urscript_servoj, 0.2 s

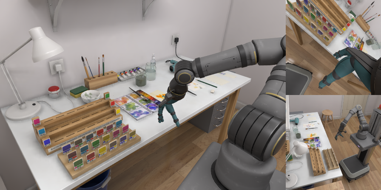R joints 104 55 92 136 -74 55 48, 347 -98 156, -35 11 -93, 90 -23 -37, 81, tips 13 -10 103, 18 89 104, 3 90 105. Torso joints 563. Base. Camera 35 472 634, 53 -69 -49, -78 -62 2
servoj([1.8137, 0.9530, 1.6133, 2.3760, -1.2885, 0.9634, 0.8387])
rq_move(0)
set_thumb([0.013, -0.010, 0.103])
set_index([0.018, 0.089, 0.104])
set_middle([0.003, 0.090, 0.105])
set_torso([0.563])
set_base([0.000, 0.000, 0.0000])

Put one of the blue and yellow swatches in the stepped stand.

servoj([1.8533, 1.0751, 1.6992, 2.4496, -1.5418, 0.8650, 0.8373])
